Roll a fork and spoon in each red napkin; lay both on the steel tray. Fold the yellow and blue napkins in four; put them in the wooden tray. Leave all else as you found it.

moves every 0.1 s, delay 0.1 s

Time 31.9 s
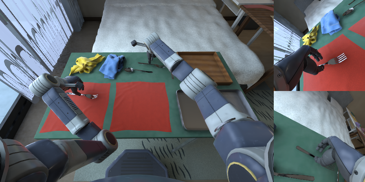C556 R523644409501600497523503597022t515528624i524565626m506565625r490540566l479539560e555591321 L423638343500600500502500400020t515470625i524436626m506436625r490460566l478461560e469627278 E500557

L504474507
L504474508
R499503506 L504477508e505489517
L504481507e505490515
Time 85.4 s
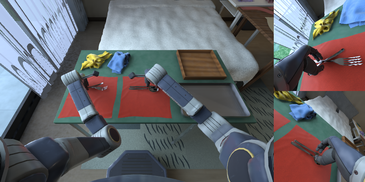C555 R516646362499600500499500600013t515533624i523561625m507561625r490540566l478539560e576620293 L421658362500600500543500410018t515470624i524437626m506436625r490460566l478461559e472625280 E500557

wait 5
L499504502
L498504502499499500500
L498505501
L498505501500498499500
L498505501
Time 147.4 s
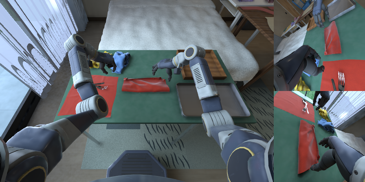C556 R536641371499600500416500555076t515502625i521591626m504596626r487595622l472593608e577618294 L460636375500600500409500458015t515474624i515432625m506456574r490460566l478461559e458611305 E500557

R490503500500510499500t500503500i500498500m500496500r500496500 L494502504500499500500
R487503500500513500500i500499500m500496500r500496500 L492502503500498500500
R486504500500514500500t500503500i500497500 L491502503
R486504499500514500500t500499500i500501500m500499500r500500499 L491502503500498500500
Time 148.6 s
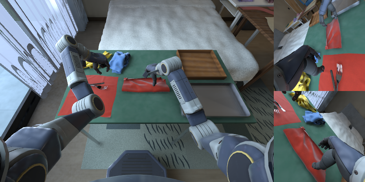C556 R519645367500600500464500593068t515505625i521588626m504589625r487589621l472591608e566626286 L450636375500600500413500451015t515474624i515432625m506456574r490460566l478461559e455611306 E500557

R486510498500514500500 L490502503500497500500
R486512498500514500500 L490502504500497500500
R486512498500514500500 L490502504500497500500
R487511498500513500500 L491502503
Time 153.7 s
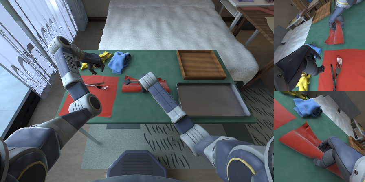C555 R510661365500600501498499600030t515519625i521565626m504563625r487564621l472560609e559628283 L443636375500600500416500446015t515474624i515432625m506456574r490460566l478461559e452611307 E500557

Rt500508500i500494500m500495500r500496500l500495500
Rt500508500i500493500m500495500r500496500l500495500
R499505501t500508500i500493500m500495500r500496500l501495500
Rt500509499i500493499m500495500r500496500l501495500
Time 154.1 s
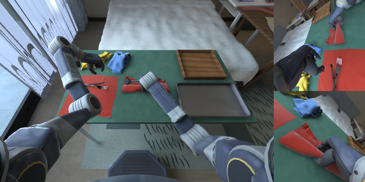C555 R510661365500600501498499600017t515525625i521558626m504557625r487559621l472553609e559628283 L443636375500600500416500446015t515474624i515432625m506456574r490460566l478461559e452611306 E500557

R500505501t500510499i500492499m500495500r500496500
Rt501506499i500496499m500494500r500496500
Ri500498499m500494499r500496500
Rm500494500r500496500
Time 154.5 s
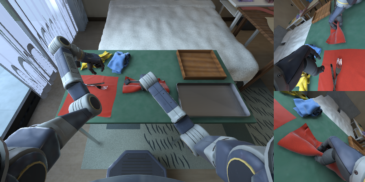C555 R510661365500600501498499600006t515530625i521552626m504551626r487554621l473549609e559628283 L443636375500600500416500446015t515474624i515432625m506456574r490460566l478461559e452611306 E500557

Rt501513497i499493498m500498499r500493500
Rt502524492i499488495m500496497
Rt504533487i498484492m501494495
Ri498483492
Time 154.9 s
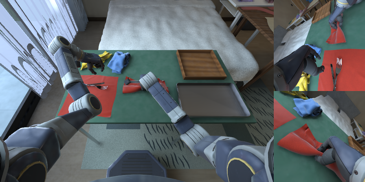C555 R510661364500600501498499600002t515532625i522550625m504549625r487548622l473549609e559628283 L443636375500600500416500446015t515474624i515432625m506456574r490460566l478461559e452611306 E500557

hold
R499505503
hold
hold
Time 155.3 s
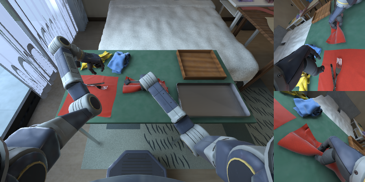C555 R510661365500600501498499600002t515532625i522550625m505549625r487548622l473549609e559628283 L443636375500600500416500446015t515474624i515432625m506456574r490460566l478461559e452611306 E500557

hold
R499504503
hold
R500505503
hold
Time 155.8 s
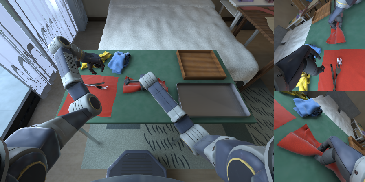C555 R510661365500600501498499600002t515533625i522550626m505549625r487548622l473549609e559628283 L443636375500600500416500446015t515474624i515432625m506456574r490460566l478461559e452611306 E500557

hold
R500504503
hold
R499505503
hold
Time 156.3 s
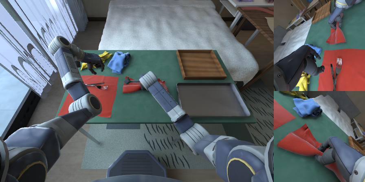C555 R510661366500600501498499600002t515533625i522550626m505549625r487548622l473549609e559628284 L443636375500600500416500446015t515474624i515432625m506456574r490460566l478461559e452611307 E500557

hold
R499504503t503531487
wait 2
R500504502500500500500
hold
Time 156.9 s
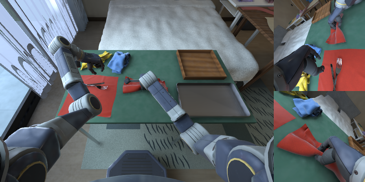C555 R510661366500600501499499600002t515533625i522550626m505549625r487548622l473549609e559628284 L443636375500600500416500446015t515474624i515432625m506456574r490460566l478461559e452611306 E500557

R500505502
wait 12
R500501502
R500499502
R499496503
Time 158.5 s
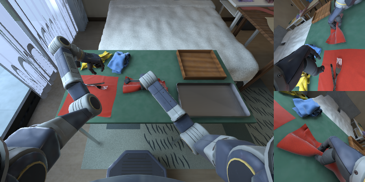C555 R510660366500600501499499600002t515533625i522550626m505549625r487548622l473549609e559628284 L443636375500600500416500446015t515474624i515432625m506456574r490460566l478461559e452611306 E500557

R499493502
R499492502
R500492502
R500491503
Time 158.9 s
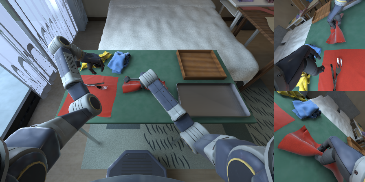C556 R510657366500600501499499600002t515533625i522550626m505549625r487548622l473549609e559627285 L443636375500600500416500446015t515474624i515432625m506456574r490460566l478461559e452611306 E500557

R500491503
R499492502
R499493502
R500492502
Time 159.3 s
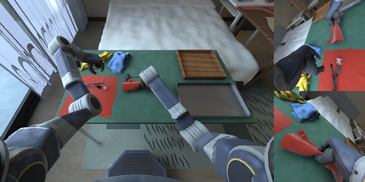C556 R510652366500600501499499600002t515533625i522550626m505549625r487548622l473549609e559627286 L443636375500600500416500446015t515474624i515432625m506456574r490460566l478461559e452611306 E500557

R500492502
R500494503
R500496503
R500499502
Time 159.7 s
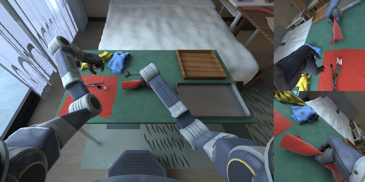C556 R510648366500600501499499600002t515533625i522550626m505549625r487548622l473549609e559626288 L443636375500600500416500446015t515474624i515432625m506456574r490460566l478461559e452611306 E500557

hold
hold
hold
hold
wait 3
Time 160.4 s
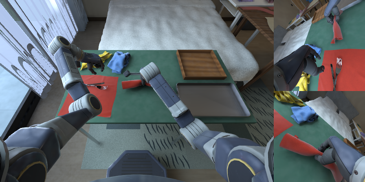C556 R510648366500600501499499600002t515533625i522550626m505549625r487548622l473549609e559626288 L443636375500600500416500446015t515474624i515432625m506456574r490460566l478461559e452611306 E500557

R502498501
R505494500
R508489499
R511486498499500500500
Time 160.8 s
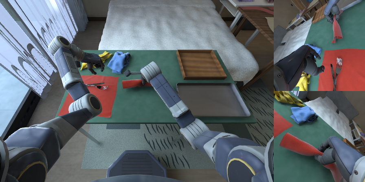C556 R512646366500600501499499600002t515533625i522550626m505549625r487548622l473549609e559626287 L443636375500600500416500446015t515474624i515432625m506456574r490460566l478461559e452611306 E500557

R514483498
R517482497
R520486495499500499500
R523492494
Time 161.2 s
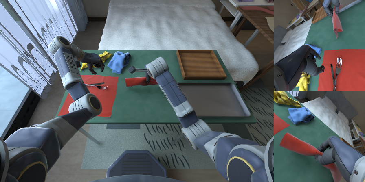C556 R519638363500600501499499600002t515533625i522550626m505549625r487548622l473549609e561626287 L443636375500600500416500446015t515474624i515432625m506456574r490460566l478461559e452611306 E500557

R526496494
R527498494
R527499493
R528500493
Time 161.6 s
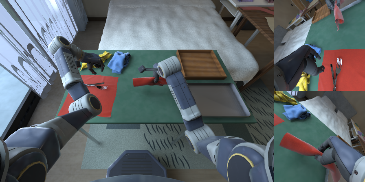C556 R530635360500600500499500600002t515533625i522550626m505549625r487548622l473549609e564628281 L443636375500600500416500446015t515474624i515432625m506456574r490460566l478461559e452611306 E500557

R528500493
R528499494
R527499493
R528500493
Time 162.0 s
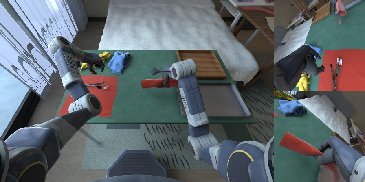C555 R542634356500600500499500600002t515533625i522550626m505549625r487548622l473549609e565630275 L443636375500600500416500446015t515474624i515432625m506456574r490460566l478461559e452611306 E500557

R528500493
R527499494e502505481
R528499494
R528500493
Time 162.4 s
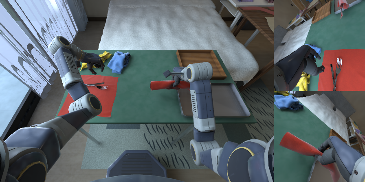C555 R555633353500600500499500600002t515533625i522550626m505549625r487548622l473549609e567631271 L443636375500600500416500446015t515474624i515432625m506456574r490460566l478461559e452611306 E500557

R527500493
R527500494
R528502495
R528503495
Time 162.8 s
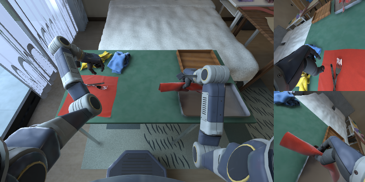C555 R567633349500600500499500600002t515533625i522550626m505549625r487548622l473549609e568632268 L443636375500600500416500446015t515474624i515432625m506456574r490460566l478461559e452611306 E500557

R529504495
R529504495
R528504496
R528504496
